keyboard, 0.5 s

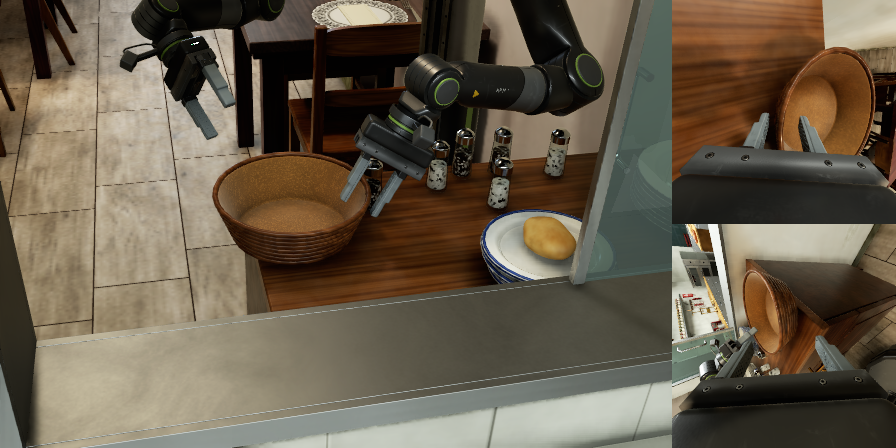R -176 627 1238, 54 57 -62, -38 82 43, 90. L 59 684 1079, -47 86 -22, -88 -47 6, 42. Camera 750, 2 56 83, 100 -3 0

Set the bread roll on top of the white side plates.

L> d1 r1 s2 x24
